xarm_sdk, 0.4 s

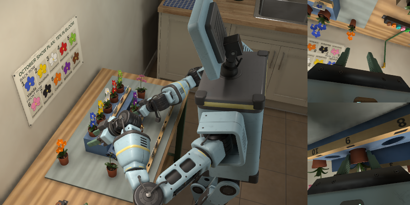R 481 -165 885, 76 -14 -64, 17 99 -1, 47. L 496 287 1131, 75 5 -66, -6 100 0, 53. Base. Camera 23 1073 2124, 20 -72 -66, -96 -29 2
right.set_servo_cartesian([481.5, -165.1, 884.6, -179.4, 50.5, 170.6])
right.set_gripper_position(366)
left.set_servo_cartesian([495.9, 286.9, 1131.4, 180.0, 48.6, -176.5])
left.set_gripper_position(406)
base.move(0.0, 0.0, 0.0)

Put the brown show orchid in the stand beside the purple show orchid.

right.set_servo_cartesian([479.9, -164.9, 884.7, -179.4, 50.4, 170.6])
right.set_gripper_position(458)
left.set_servo_cartesian([496.1, 287.1, 1131.7, 180.0, 48.6, -176.5])
base.move(-0.2, 0.1, 0.0)
